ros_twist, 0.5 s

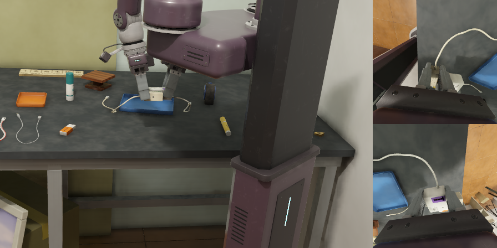R 290 -58 122, 4 31 -95, -77 62 17, 50. L 294 32 131, -28 -10 -96, 78 -61 -16, 21. Base. Camera -712 1005 630, 60 -70 -38, -73 -68 9

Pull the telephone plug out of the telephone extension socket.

right_twist: {linear: {x: 0.000, y: 0.000, z: 0.000}, angular: {x: 0.00, y: 0.00, z: 0.00}}
right_gripper: {position: 0.040}
left_twist: {linear: {x: -0.037, y: 0.028, z: 0.008}, angular: {x: 0.00, y: 0.00, z: 0.00}}
left_gripper: {position: 0.000}
cmd_vel: {linear: {x: 0.000, y: 0.000}, angular: {z: 0.000}}
